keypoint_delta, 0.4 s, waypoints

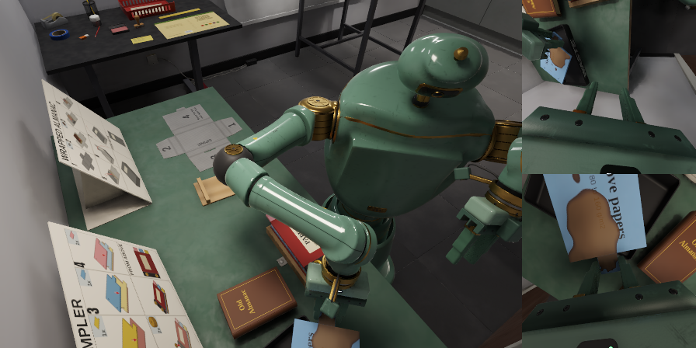R 136 666 221, -5 97 -25, -98 -1 18, 33. L 381 538 283, -28 91 -31, 92 35 18, 40. Base. Camera 773, 0 74 68, 100 0 0

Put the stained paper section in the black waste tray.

R460510476508500512527499483 L500500500 B500500500
